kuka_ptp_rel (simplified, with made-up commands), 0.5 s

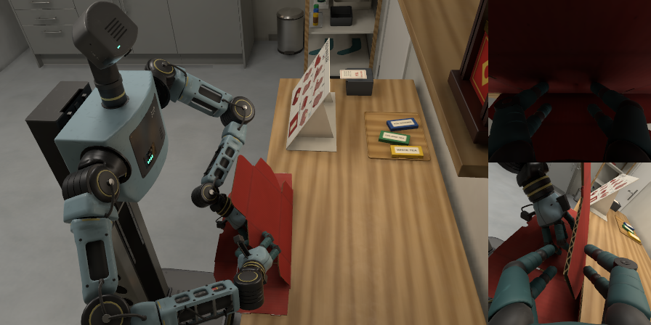R joints 25 58 -47 100 124 -58 -26, 409 -121 111, -4 90 -44, 86 25 44, 41, tips 19 -28 131, 19 28 131, -19 29 131, -19 -28 131. L joints 58 15 -111 109 2 -93 21, 406 -2 30, 76 1 -65, -2 100 0, 58, tips 19 37 131, 19 -37 131, -19 -36 131, -19 37 131. Torso joints 751. Base. Camera 549 -808 1033, -17 73 -66, 98 16 -8

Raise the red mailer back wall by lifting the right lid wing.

R: PTP_REL {A1 -0.41, A2 -0.01, A3 0.25, A4 0.21, A5 -0.35, A6 0.38, A7 -0.24}
R: GRIP(39.3)
L: GRIP(43.6)
L: SET_index({index_x 0.0, index_y 1.1, index_z -0.1})
